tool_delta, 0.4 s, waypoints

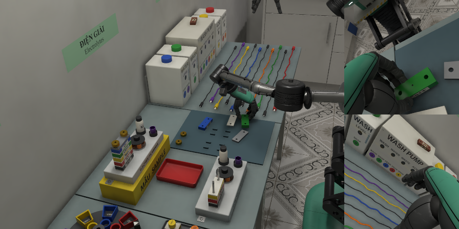R 388 590 1679, 0 100 0, -94 0 35, 96, tips 15 -12 123, 21 106 124, 4 106 125, -13 107 122, -28 104 102. L 231 898 1283, 1 100 -1, -99 1 14, 25, tips 16 -27 124, 21 -67 126, 4 -67 125, -12 -61 122, -27 -63 109. Base. Camera 929, -5 56 83, 100 8 0

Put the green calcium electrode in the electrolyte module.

R500500500 L500502509502502499486t502482495i500512496m500505499r500500500l500500500 B500500500
